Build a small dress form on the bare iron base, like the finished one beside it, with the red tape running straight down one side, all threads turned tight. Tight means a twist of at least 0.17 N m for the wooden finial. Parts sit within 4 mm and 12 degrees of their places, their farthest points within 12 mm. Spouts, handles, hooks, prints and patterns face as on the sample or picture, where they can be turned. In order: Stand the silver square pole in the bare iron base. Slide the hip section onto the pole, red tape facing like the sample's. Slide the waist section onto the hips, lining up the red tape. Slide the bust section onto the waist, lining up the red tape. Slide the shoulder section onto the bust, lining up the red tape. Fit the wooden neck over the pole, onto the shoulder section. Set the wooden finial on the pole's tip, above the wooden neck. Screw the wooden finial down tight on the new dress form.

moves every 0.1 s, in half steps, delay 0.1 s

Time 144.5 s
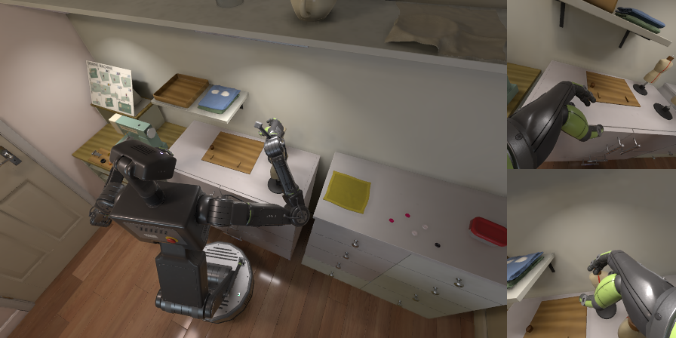C553 R498690456453560564567478570051t515514625i524580626m506580625r490540566l478539560e526726363 L364741458581557486482500402048t515485625i524422625m507422625r490460566l479461560e296750378

R427550539489490485500
R424552539489490485500
R424554539491488486500
R425554540491488486500
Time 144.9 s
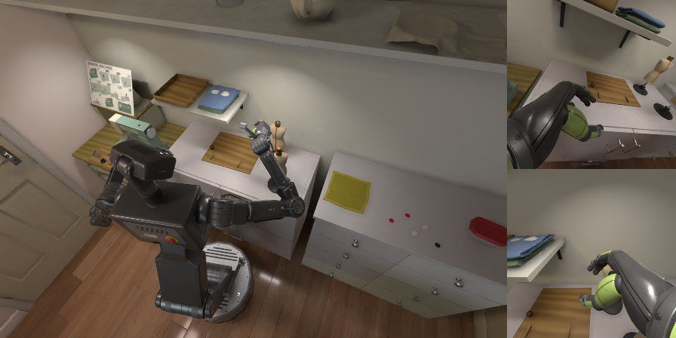C553 R483702464455570556560477577051t515514625i524580626m506580625r490540566l478539560e523727373 L364741458581557486482500402048t515485625i524422625m507422625r490460566l479461560e296750378

R425554540491490483500
R422556540491490483500
R424556542491488483500
R427556541491486483500
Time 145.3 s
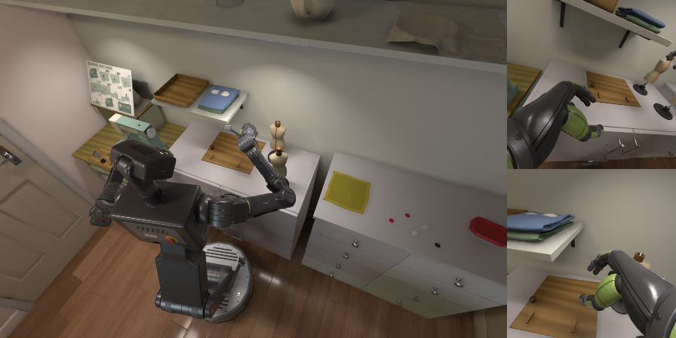C553 R467714473459578547551477583051t515514625i524580626m506580625r490540566l478539560e514731385 L364741458581557486482500402048t515485625i524422625m507422625r490460566l479461560e295750378

R430556541492486482500
R428558543493486480500
R428558543493486480500
R428556543493484480500
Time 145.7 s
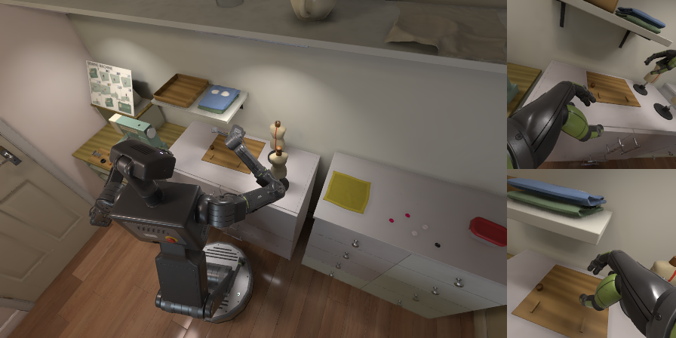C553 R451728482466586537538476589051t515514625i524580626m506580625r490540566l478539560e503734396 L364741458581557486482500402048t515485625i524422625m507422625r490460566l479461560e295750378

R425554543493482480500
R425552543493482480500e445494545
R427552544496482480500e445490542
R427554544496482480500
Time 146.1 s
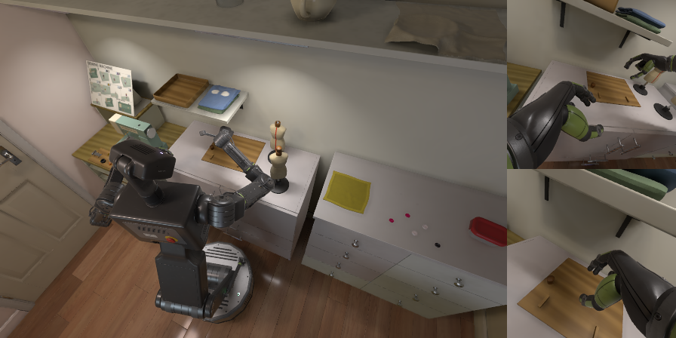C553 R435741492476593529523477595051t515514625i524580626m506580625r490540566l478539560e491734406 L364741458581557486482500402048t515485625i524422625m507422625r490460566l479461560e295750378

R430554544496482480500
R431556543499480480500
R435558541500480479500
R444558538499482480500
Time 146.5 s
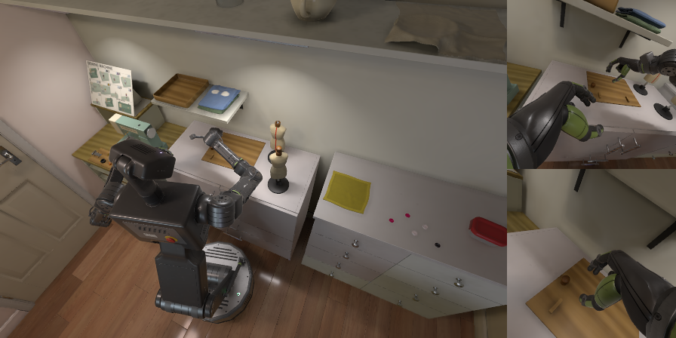C553 R419753502487596523506477597051t515514625i524580626m506580625r490540566l478539560e478732414 L364741458581557486482500402048t515485625i524422625m507422625r490460566l479461560e296750378

R456552530501484484500
R468542523502486489500
R485524511501492493500
hold
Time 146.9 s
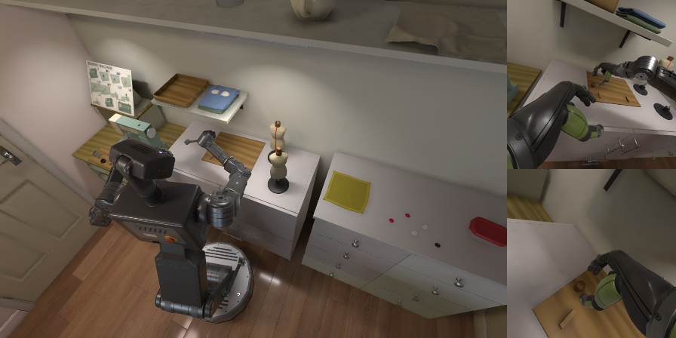C553 R409765509497598522490478597051t515514625i524580626m506580625r490540566l478539560e465731418 L364741458581557486482500402048t515485625i524422625m507422625r490460566l479461560e296750378

hold
hold
hold
hold
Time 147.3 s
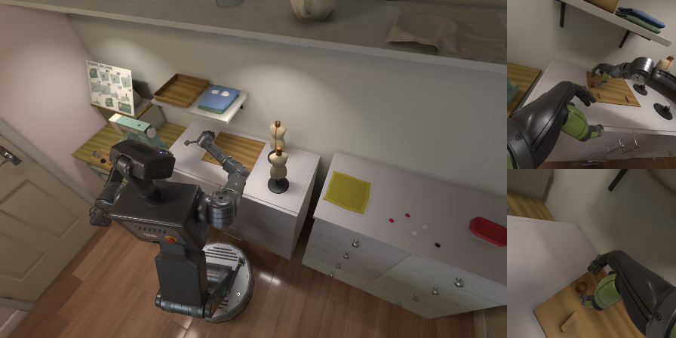C553 R409766509498598522489478597051t515514625i524580626m506580625r490540566l478539560e464731418 L364741458581557486482500402048t515485625i524422625m507422625r490460566l479461560e296750378

hold
R504498498
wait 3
R503506500
R506518503
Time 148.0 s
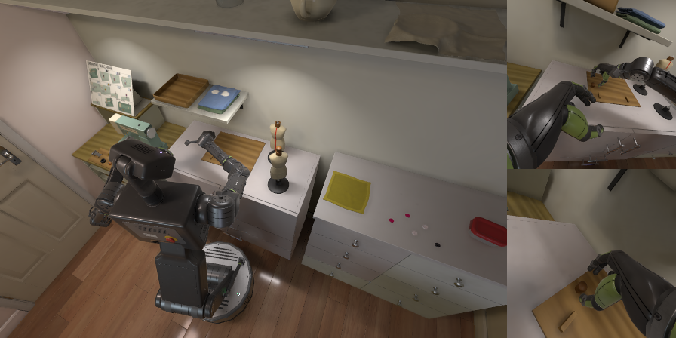C553 R409766510498598522489478597051t515514625i524580626m506580625r490540566l478539560e465731418 L364741458581557486482500402048t515485625i524422625m507422625r490460566l479461560e296750378

R504526504
R503528506
R502526504
R503526503503500500500
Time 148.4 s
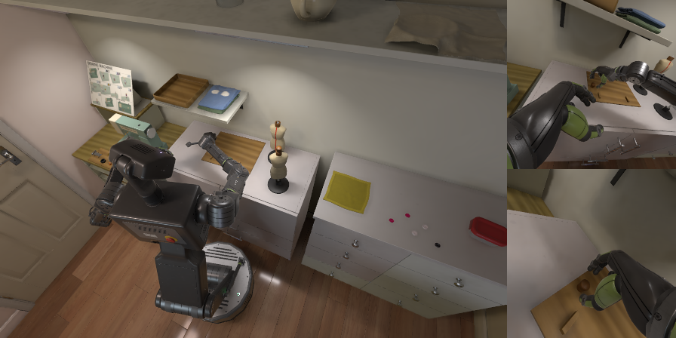C553 R410771511498598522489478597051t515514625i524580626m506580625r490540566l478539560e463732417 L364741458581557486482500402048t515485625i524422625m507422625r490460566l479461560e296750378

R501522501
R501516501
hold
R501500499
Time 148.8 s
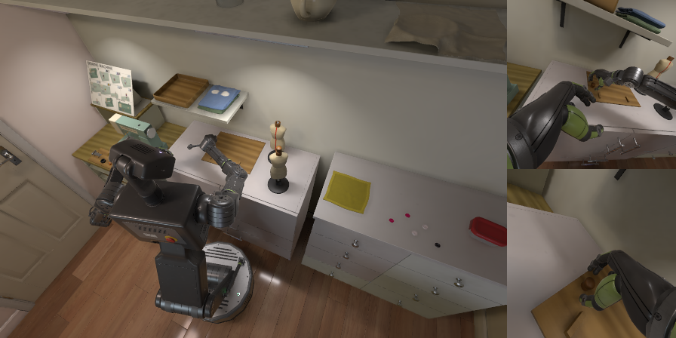C553 R410777512498597523489477597051t515514625i524580626m506580625r490540566l478539560e461733417 L364741458581557486482500402048t515485625i524422625m507422625r490460566l479461560e296750378

hold
hold
Rt500506500i500495500m500495501
hold
Rt500506500i500495500m500495500
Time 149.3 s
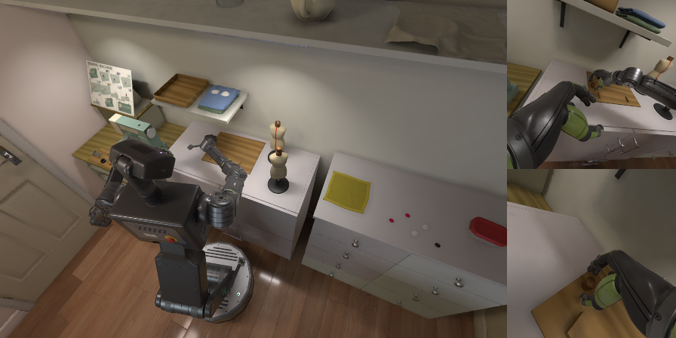C553 R410777512498597523489477597046t515517625i524577626m506577626r490540566l478539560e461733417 L364741458581557486482500402048t515485625i524422625m507422625r490460566l479461560e296750378

Rt500505500i500494500m500494500
Rt500504500i500494500m500494500
Rt500504500i500494500m500494500
Rt500505500i500494500m500494500
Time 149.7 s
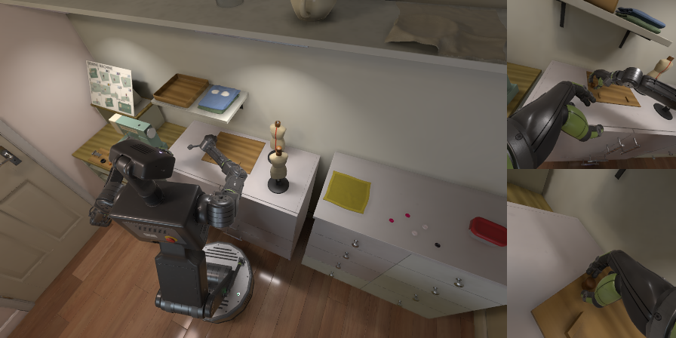C553 R410777512498597523489477597033t515523625i524570626m506570626r490540566l478539560e461733417 L364741458581557486482500402048t515485625i524422625m507422625r490460566l479461560e296750378

Rt500505500i500494500m500494500
Rt500505500i500494500m500494500
Rt499500500i500494500m500499500
Ri500493500
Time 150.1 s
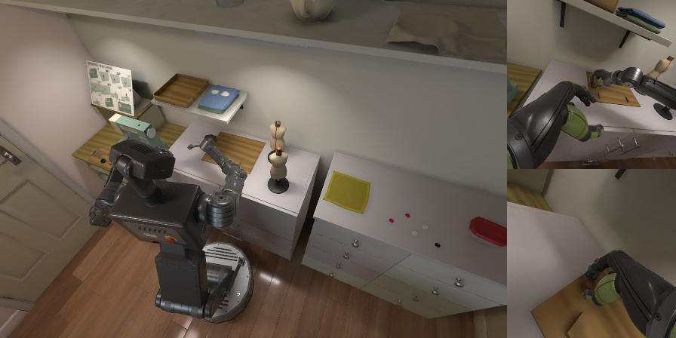C553 R410777512498597523489477597023t516526625i524563626m506565626r490540566l478539560e461733417 L364741458581557486482500402048t515485625i524422625m507422625r490460566l479461560e296750378

Ri500493500m500500499
Ri500493499m500499499
Rt501509498i499497498m500496498
Rt502518495i499495497m500492497r500500497l501500498
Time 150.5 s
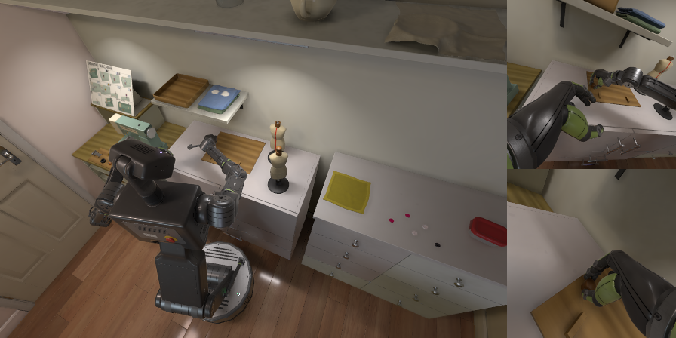C553 R410777512498597523489477597021t515525625i524557626m506565625r490540566l478539560e461733417 L364741458581557486482500402048t515485625i524422625m507422625r490460566l479461560e296750378

Rt502523494i498493497m500490497
R503492497t502521494i498491497r500500497l501500497
R503480497t501516496i498493498m499491497r500500497e507488507
R505464491500498500500r500500497l501500497
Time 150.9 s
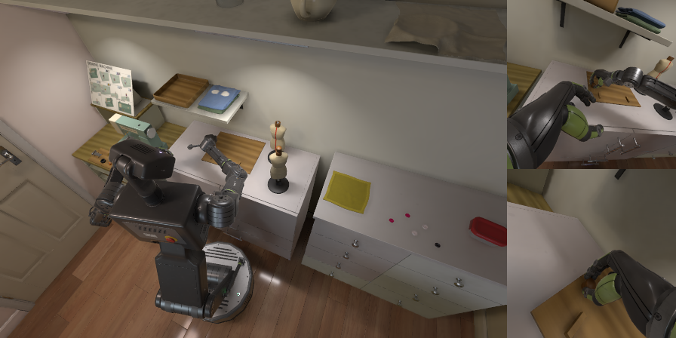C553 R410776512498597523489477597018t515529624i524557625m507564626r490540563l479539557e461733417 L364741458581557486482500402048t515485625i524422625m507422625r490460566l479461560e296750378

R509450481500496500500r500500497
R514440467499492501500r500500497l500500498
R522432452499488501500r500501497l500500498
R528430436500486500500t501517495i499492497l500500498
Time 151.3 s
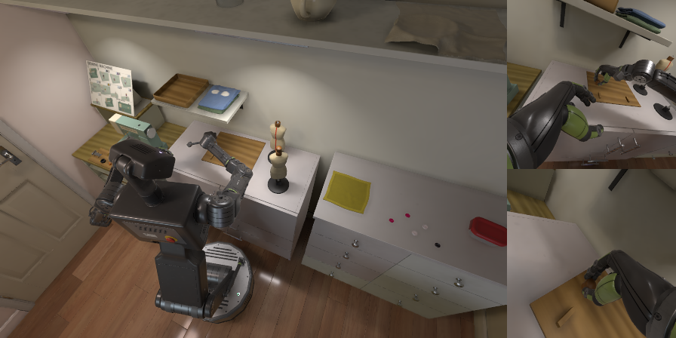C553 R412765507496597523485477596018t515528625i523557626m506564626r490540559l479539554e468731417 L364741458581557486482500402048t515485625i524422625m507422625r490460566l479461560e296750378

R532432426500484500500t502519494i499491497m500490496r500501498l500501498
R533436419499484501500t502521493i498490496m500489495e575488477
R536438416497486500500t502522493m500488495r500501499
R537440415497486500500l500501499
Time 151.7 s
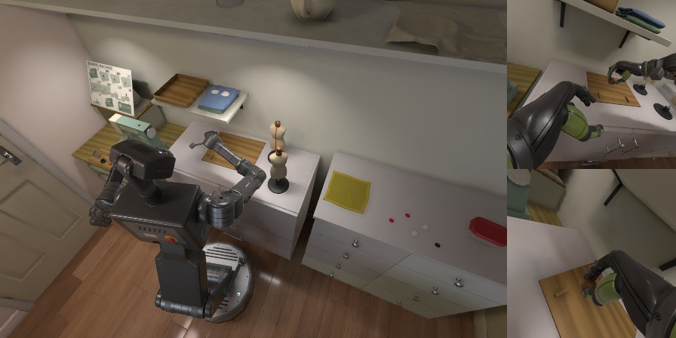C553 R418751492494597523475476594017t515528624i524556625m506564625r490541557l479540552e484730413 L364741458581557486482500402048t515485625i524422625m507422625r490460566l479461560e296750378

R537440415499484501500r499501499
R535438415499484501500
R533436416497484500500
R533434419499482499500
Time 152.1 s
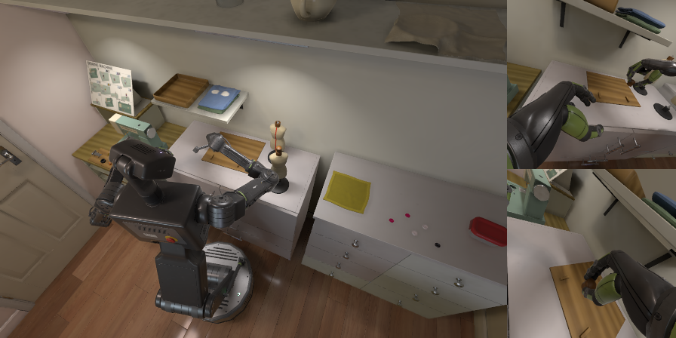C553 R426739474491597522465477591017t515528625i524556625m506564625r490542556l478541551e499727406 L364741458581557486482500402048t515485625i524422625m507422625r490460566l479461560e296750378

R531436425500482500500
R527440435499482501500
R522448447497484500500
R514462464497488500500
